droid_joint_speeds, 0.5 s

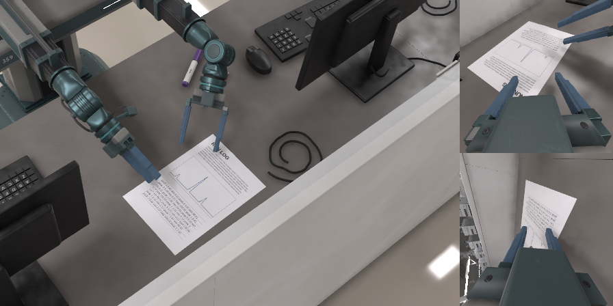R joints 0 42 28 21 -33 65, 720 -123 45, 84 19 -51, -49 -13 -86, 40. L joints 2 50 90 49 -63 -65, 706 35 29, 49 -66 -58, -78 -62 4, 80. Torso joints 498. Camera 1523 -609 1630, -39 36 -84, 63 78 4

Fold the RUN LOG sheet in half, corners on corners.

[-0.01, 0.012, 0.012, -0.12, -0.13, 0.10, 0.50, -0.04, 0.009, 0.008, -0.17, -0.03, 0.11, 0.00, -0.001]
